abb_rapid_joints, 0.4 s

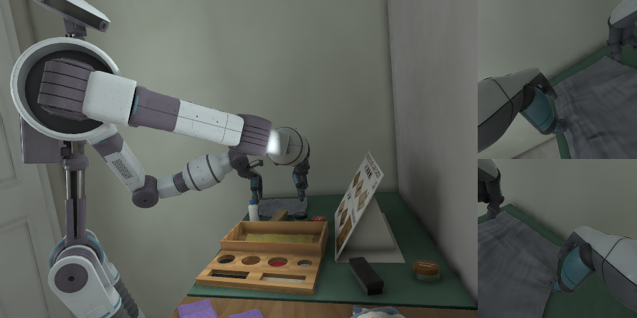R joints 77 1 -89 43 80 -38 -11, 843 193 55, 1 -1 -100, 62 78 0, 38, tips 21 18 154, 21 97 155, 9 54 92. L joints 27 27 -22 101 -2 -93 71, 676 318 53, 4 -3 -100, -64 -77 0, 37, tips 22 -18 153, 22 -98 154, 9 -54 93. Torso joints 560. Base. Camera 72 -1059 475, 36 92 -15, 92 -38 -13
T_ROB_R: MoveAbsJ [77.3,0.6,-88.7,43.1,80.4,-38.3,-11.2], vmax, fine, tool0;
T_ROB_R: g_MoveTo 37.5;
T_ROB_R: Set_thumb [21.0,18.0,153.6];
T_ROB_R: Set_index [21.1,97.3,155.0];
T_ROB_R: Set_middle [8.8,54.5,92.4];
T_ROB_L: MoveAbsJ [27.2,27.2,-22.0,101.0,-2.1,-92.8,70.7], vmax, fine, tool0;
T_ROB_L: g_MoveTo 37.5;
T_ROB_L: Set_thumb [21.7,-18.3,153.3];
T_ROB_L: Set_index [21.6,-97.9,154.4];
T_ROB_L: Set_middle [8.7,-54.5,92.9];
Set_torso [560.5];
Set_base [0.0,0.0,0.0];

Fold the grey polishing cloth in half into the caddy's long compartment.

T_ROB_R: MoveAbsJ [76.9,0.7,-88.7,43.0,80.2,-38.0,-11.3], vmax, fine, tool0;
T_ROB_R: g_MoveTo 37.8;
T_ROB_R: Set_thumb [21.1,17.7,153.6];
T_ROB_R: Set_index [21.1,97.5,155.0];
T_ROB_R: Set_middle [8.8,54.3,92.5];
T_ROB_L: MoveAbsJ [27.0,27.2,-22.1,100.5,-2.2,-92.0,70.7], vmax, fine, tool0;
T_ROB_L: g_MoveTo 38.2;
T_ROB_L: Set_thumb [21.7,-18.2,153.3];
T_ROB_L: Set_index [21.6,-98.0,154.4];
T_ROB_L: Set_middle [8.7,-54.5,93.0];
Set_base [-0.1,0.0,0.0];
